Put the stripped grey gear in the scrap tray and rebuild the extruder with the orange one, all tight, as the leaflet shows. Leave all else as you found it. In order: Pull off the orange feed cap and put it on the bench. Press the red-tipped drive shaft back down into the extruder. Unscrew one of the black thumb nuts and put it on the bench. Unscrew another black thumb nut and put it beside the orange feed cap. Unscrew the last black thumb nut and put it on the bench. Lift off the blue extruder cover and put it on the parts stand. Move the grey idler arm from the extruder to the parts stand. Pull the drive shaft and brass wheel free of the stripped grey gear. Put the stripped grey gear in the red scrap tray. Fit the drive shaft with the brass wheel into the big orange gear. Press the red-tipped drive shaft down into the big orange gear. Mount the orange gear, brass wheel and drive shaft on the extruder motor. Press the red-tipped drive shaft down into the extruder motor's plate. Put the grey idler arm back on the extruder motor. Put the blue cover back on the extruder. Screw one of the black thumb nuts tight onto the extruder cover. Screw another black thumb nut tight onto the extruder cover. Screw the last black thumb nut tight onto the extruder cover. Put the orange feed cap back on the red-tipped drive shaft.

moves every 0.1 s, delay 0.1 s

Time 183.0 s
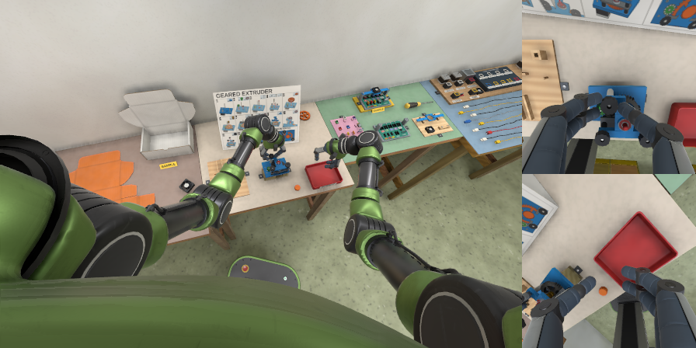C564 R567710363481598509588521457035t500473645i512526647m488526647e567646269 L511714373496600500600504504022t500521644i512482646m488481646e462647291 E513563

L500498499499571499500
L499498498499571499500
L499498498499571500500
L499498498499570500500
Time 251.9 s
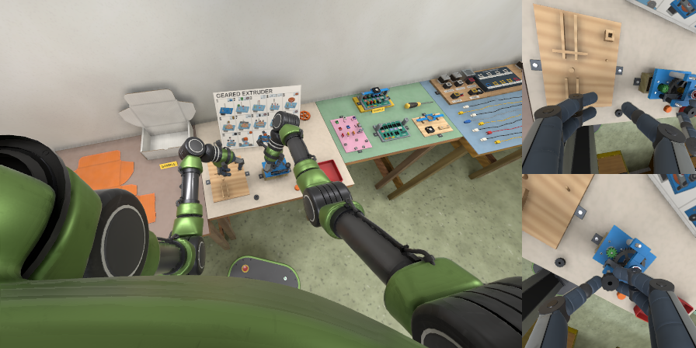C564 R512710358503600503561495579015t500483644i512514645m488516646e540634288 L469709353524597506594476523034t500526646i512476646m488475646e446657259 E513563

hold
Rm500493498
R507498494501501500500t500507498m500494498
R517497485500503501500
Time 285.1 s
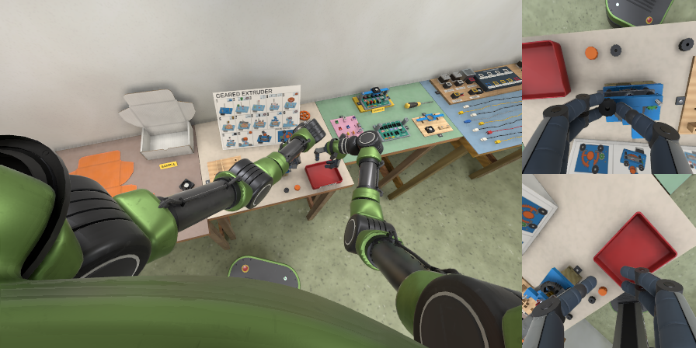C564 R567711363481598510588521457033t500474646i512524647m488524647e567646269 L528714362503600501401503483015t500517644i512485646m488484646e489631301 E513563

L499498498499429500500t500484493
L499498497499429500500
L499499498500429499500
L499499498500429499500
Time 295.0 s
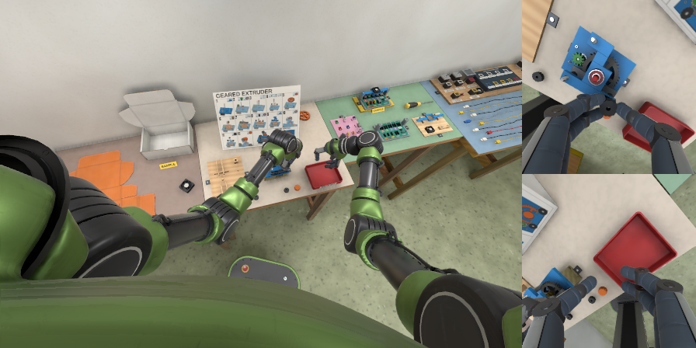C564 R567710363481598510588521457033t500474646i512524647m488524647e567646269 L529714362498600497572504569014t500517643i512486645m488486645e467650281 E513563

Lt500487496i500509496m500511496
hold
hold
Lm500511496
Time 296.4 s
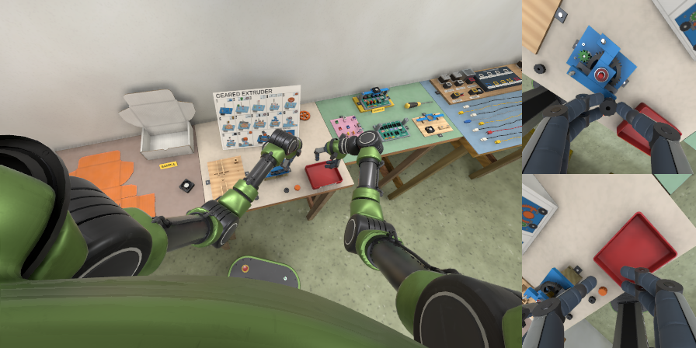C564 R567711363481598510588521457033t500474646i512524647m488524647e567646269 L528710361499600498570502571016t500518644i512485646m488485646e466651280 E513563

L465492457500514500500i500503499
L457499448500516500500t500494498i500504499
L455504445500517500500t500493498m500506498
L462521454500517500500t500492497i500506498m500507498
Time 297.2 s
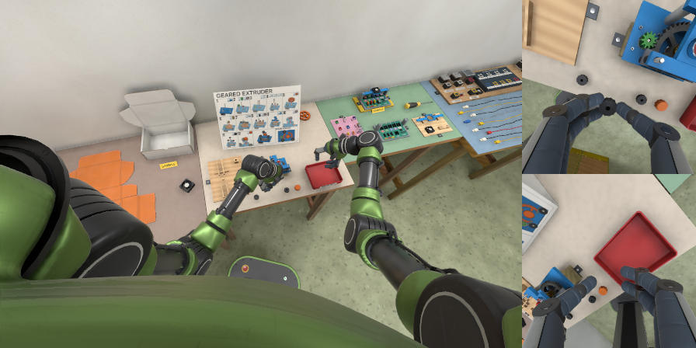C564 R568710364481598510588521457033t500474646i512524647m488524647e568646269 L508723338498600499591502542016t500517644i512485646m488485646e449657257 E513563

L499549498500511500500t500496499i500504499m500505498
L499536499500507500500t500494498m500506497
L499526499t500494498m500505498
L499515499t500498499i500501499m500502499
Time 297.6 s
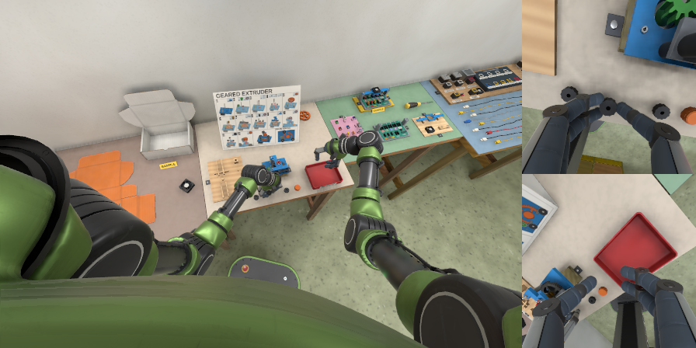C564 R567711363481598510588521457033t500474646i512524647m488524647e567646269 L508736337498600499595502532016t500518644i512485646m488485645e450657259 E513563

Lt500501500i500499500m500499500
Lt500502500i500498500m500498500
Lt500503500i500497500m500497500
Lt500504500i500495500m500496500
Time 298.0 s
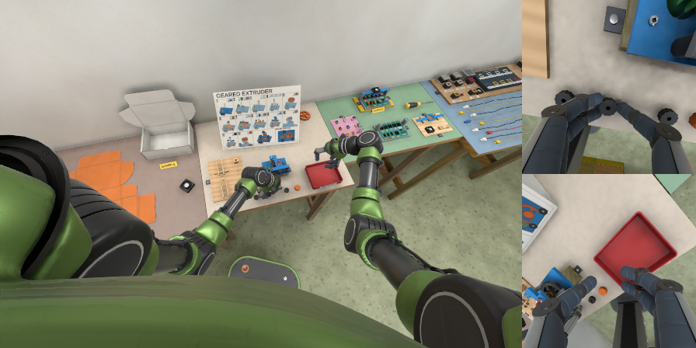C564 R567710364481598510588521457033t500474646i512524647m488524647e567646269 L508739337498600499595502532020t500520644i512483646m488483646e451657260 E513563

Lm500496500
Li500495501m500495501
Lt500502501m500496501
Lt500502501i500497501m500496501
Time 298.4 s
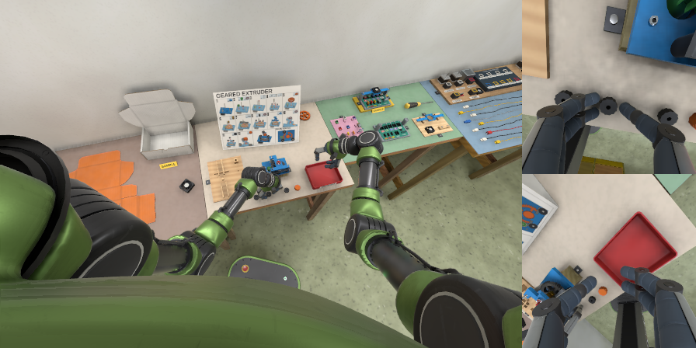C564 R567710364481598510588521457033t500474646i512524647m488524647e567646269 L508739337498600499595502532029t500523645i512478646m488478646e451657260 E513563

Li500498500
L499500499
L499501499t500501500
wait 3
Rt500493500i500508500m500507500 L500489499t500501501
Rt500485500i500516500m500516500 L500477499500501500500t500497501i500504500m500504500
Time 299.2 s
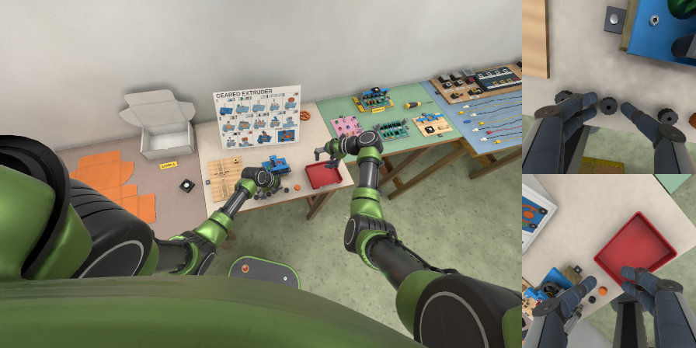C564 R567710364481598510588521457033t500474646i512524647m488524647e567646269 L508739337498600499595502532032t500525645i512476646m488476647e451657260 E513563

Rt500477500i500523500m500523500 L500462500t500489500i500512500m500512500
Rt500473500i500527500m500527500 L500453499500502500500t500497499i500502500m500503500
Ri500521500m500521500 L499448499t500497500i500502500m500502500
Rt500488499 L500448501500502501500t500497500i500502500m500502500
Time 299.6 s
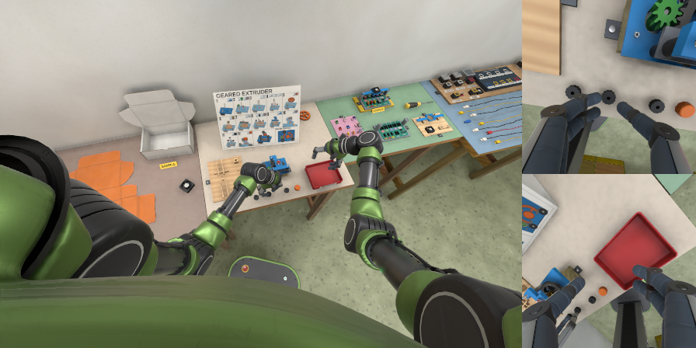C564 R567710364481598510588521457084t500449646i512549647m488549647e567646269 L508727337498600500595502530020t500519645i512482647m488482647e449657257 E513563

L503449508500502501500t500494499i500505499m500505499
L506453519500502501500t500497500i500503500m500504500
L511465534499502501500m500501500
L515479547499503500500t500496499i500503499m500503499
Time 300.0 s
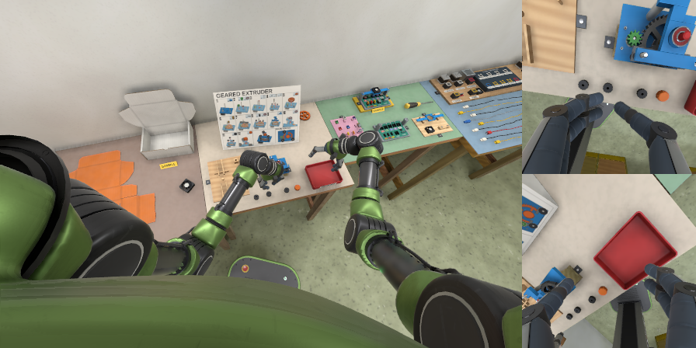C564 R567710364481598510588521457099t500441645i512558647m488557647e567646269 L509713340498600500596502529014t500515645i512484646m488485646e450657259 E513563

L519490555t500498500i500503500m500502500
L519496557500503500500t500497499i500502499m500502499
L517498551t500495498i500504499m500505499
L513498541501502501500t500499500i500500501m500501500
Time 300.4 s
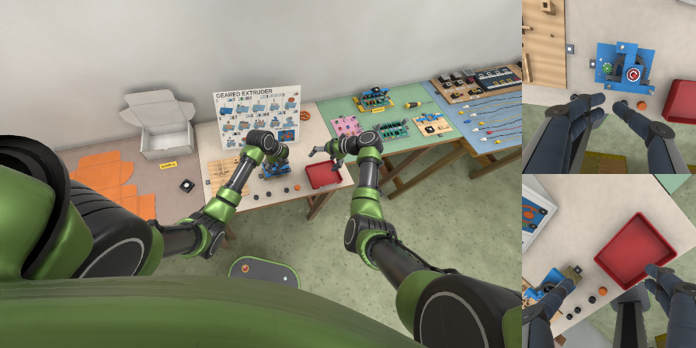C564 R567711364481598510588521457100t500441645i512558647m488558647e567646269 L514708356497600499597503526010t500513645i512487646m488487646e458653275 E513563

L508498525t500497499i500502499m500503499
Lt500503502i500499501m500498501
hold
Li500499501
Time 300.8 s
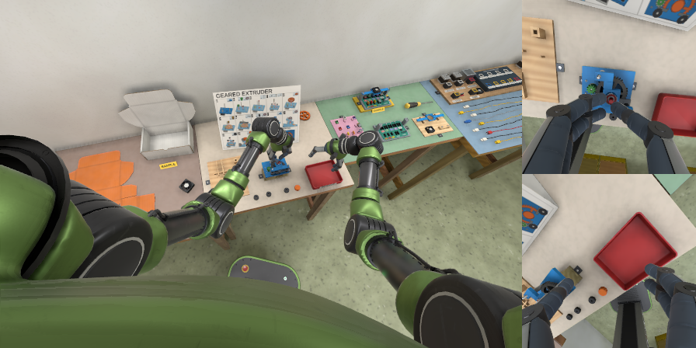C564 R567710363481598510588521457100t500441645i512558647m488558647e567646268 L518707367496600499597504524005t500511644i512488646m488489645e463649285 E513563

hold
hold
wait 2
L500500499
hold
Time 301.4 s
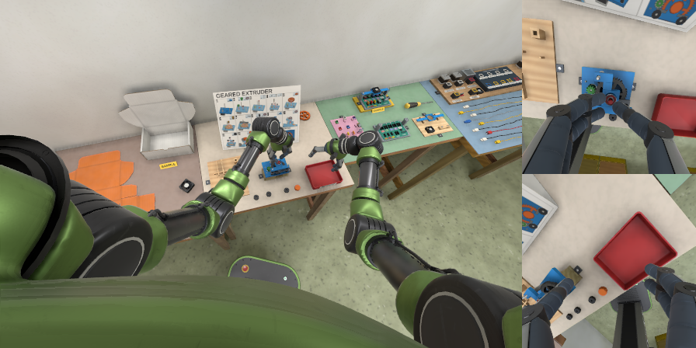C564 R567710363481598510588521457100t500441645i512558647m488558647e567646269 L518707367496600500597504524009t500514646i512487646m488487646e463649286 E513563

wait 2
L502507497500500498500
L504514496500501497500
L504518495
L502515497
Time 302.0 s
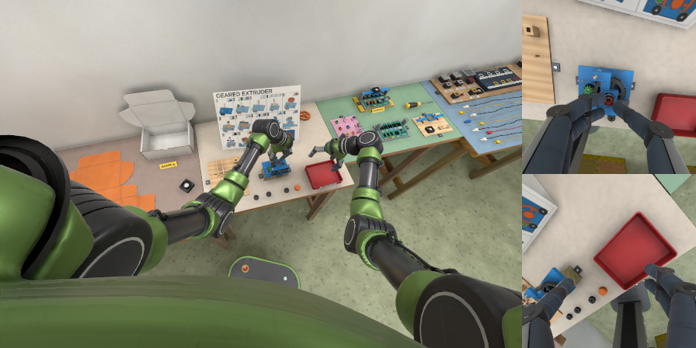C564 R567710363481598510588521457100t500441645i512558647m488558647e567646269 L519710366498600500597502524009t500514646i512487646m488487646e463649285 E513563

L501510498
L500506499
L499503500
hold
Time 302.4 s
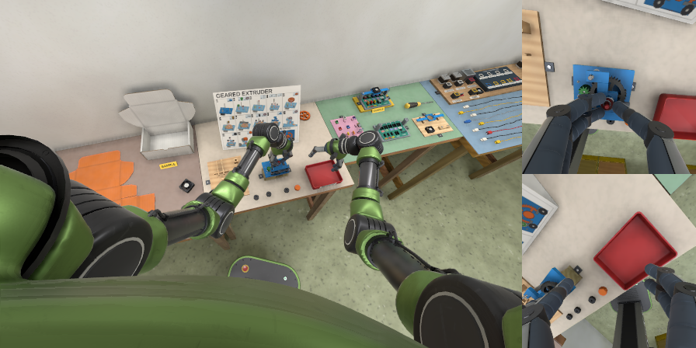C564 R567710363481598510588521457100t500441645i512558647m488558647e567646269 L520714366499600500597501523009t500514646i512487647m488487646e463649285 E513563

L499502499
L499503499
Li500501500
hold
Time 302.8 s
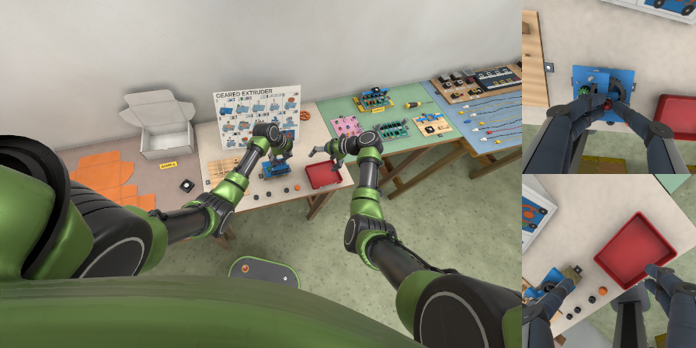C564 R567710363481598510588521457100t500441645i512558647m488558647e567646269 L520714366499600500597501523010t500514646i512487646m488487646e464649286 E513563

hold
hold
Lm500500501
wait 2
L499500498t500509499i500491500m500491500
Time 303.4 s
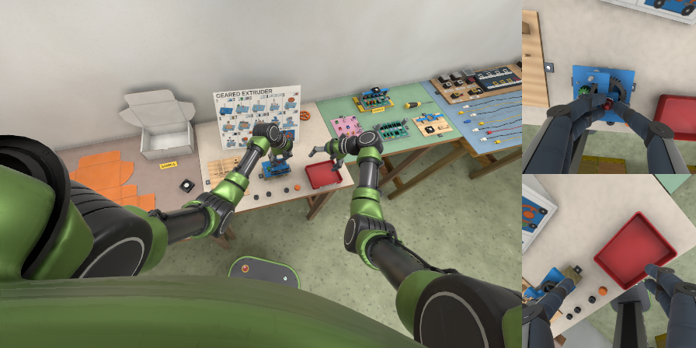C564 R567710364481598510588521457100t500441645i512558647m488558647e567646269 L520714367499600500597501523009t500514646i512488646m488488647e464649286 E513563

L499498498t500518499i500481500m500481500
L499498499t500517499i500479500m500478500
L499498500t500509500i500482500m500481500
L498498501500500501500i500496500m500495500
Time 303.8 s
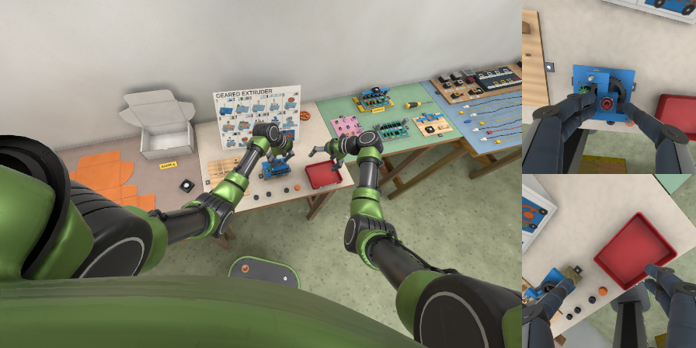C564 R567710363481598510588521457100t500441645i512558647m488558647e567646269 L519714366499600500597501523045t500530645i512469647m488468647e463649285 E513563

Lt500499501i500503500m500503500
L498499501500500502500m500506500
L498499501t500499500i500504500
hold
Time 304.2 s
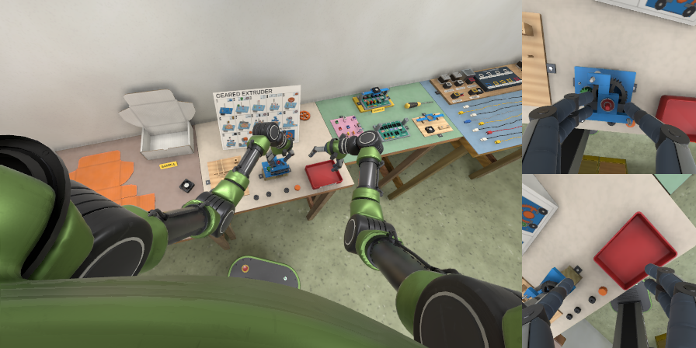C564 R567710363481598510588521457100t500441645i512558647m488558647e567646269 L519714367497600499597503523042t500530646i512471647m488471647e464649286 E513563

L499500500
L499503499
L499507499
L499510499
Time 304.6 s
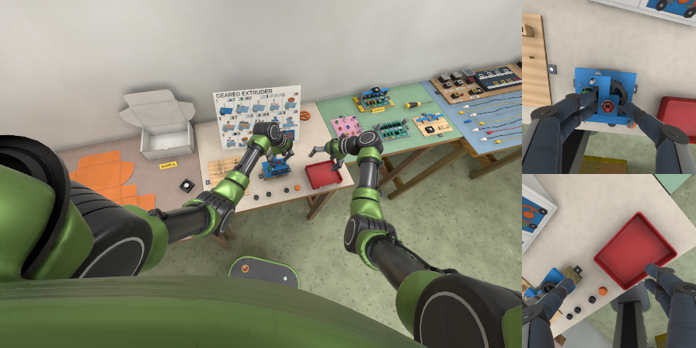C564 R567710363481598510588521457100t500441645i512558647m488558647e567646269 L519715367497600500597503523040t500529645i512472647m488472647e464649286 E513563

L499511499
L499508499
hold
hold
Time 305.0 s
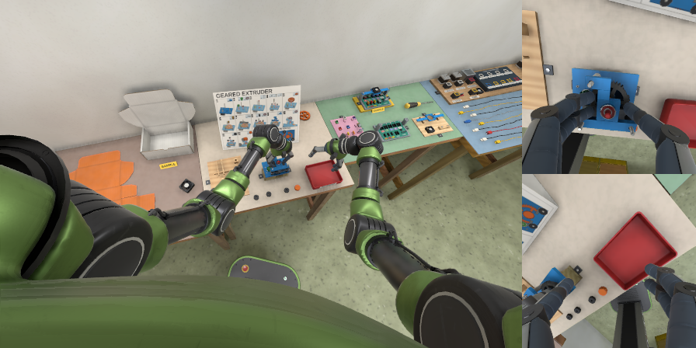C564 R567710363481598510588521457100t500441645i512558647m488558647e567646269 L519718367497600499597503523040t500529645i512472647m488472647e464649287 E513563

Lt500496500i500504500m500504500
Lt500495500
Lt500495499i500503499m500504499
Lt500498500i500503500m500503500
Lt500496500i500505500m500505500
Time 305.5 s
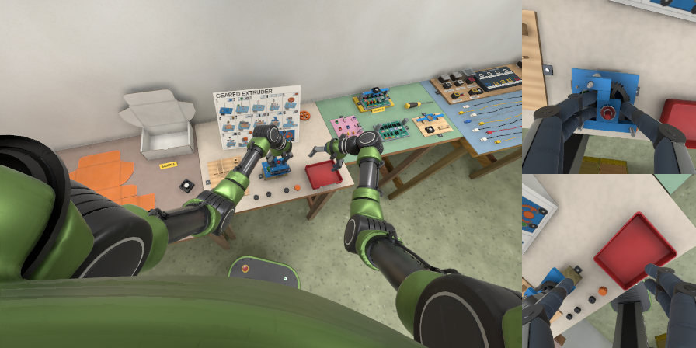C564 R567710363481598510588521457100t500441645i512558647m488558647e567646269 L519718367497600500597503523033t500525645i512475646m488475647e464649287 E513563

Li500504501
Lt500496500i500504500m500505500
Lt500497499i500502499m500503499
Lt500491497i500507498m500507498
Lt500486494i500511496m500511496
